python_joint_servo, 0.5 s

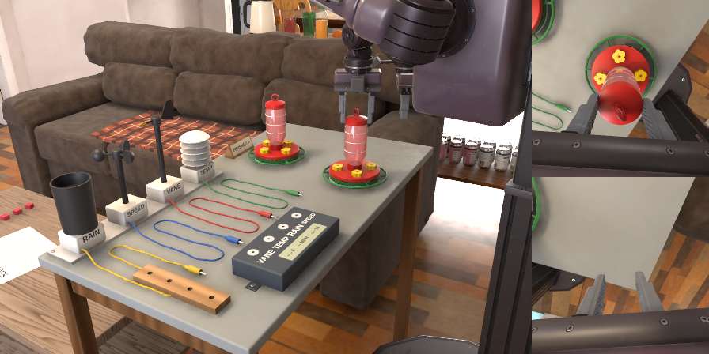R joints 104 75 -115 123 -78 -4 104, 365 -315 121, 0 0 -100, 54 -84 0, 38. L joints 108 1 -106 104 -70 13 135, 361 -65 170, 1 -1 -100, -84 -54 0, 55. Torso joints 711. Base. Camera -325 987 577, 63 -66 -41, -73 -68 -4
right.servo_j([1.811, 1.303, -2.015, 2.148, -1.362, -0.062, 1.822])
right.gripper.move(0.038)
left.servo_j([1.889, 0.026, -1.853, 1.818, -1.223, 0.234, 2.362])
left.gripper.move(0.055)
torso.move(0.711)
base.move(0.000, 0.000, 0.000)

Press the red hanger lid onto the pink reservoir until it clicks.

right.servo_j([1.812, 1.306, -2.014, 2.155, -1.363, -0.065, 1.827])
left.servo_j([1.906, 0.026, -1.854, 1.825, -1.219, 0.251, 2.368])
left.gripper.move(0.041)
torso.move(0.712)
